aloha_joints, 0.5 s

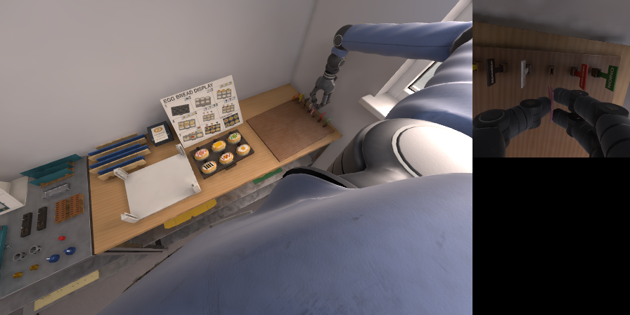R joints 86 83 -107 79 -73 3 -93, 539 -868 131, -7 1 -100, -100 0 7, 0, tips 0 -11 176, 15 10 178, -15 11 178. Torso joints 911. Base. Head -31 60. Camera 111 -46 860, 43 -25 -87, -51 -86 -1
[1.496, 1.453, -1.874, 1.385, -1.270, 0.054, -1.627, 0.00, 0.000, -0.011, 0.176, 0.015, 0.010, 0.178, -0.015, 0.011, 0.178, 0.911, 0.000, 0.000, 0.000, -0.535, 1.049]

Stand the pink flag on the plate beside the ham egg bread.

[1.543, 1.417, -1.902, 1.617, -1.286, -0.007, -1.380, 0.00, 0.000, -0.003, 0.173, 0.015, 0.005, 0.176, -0.015, 0.006, 0.176, 0.911, 0.000, 0.000, 0.000, -0.535, 1.049]
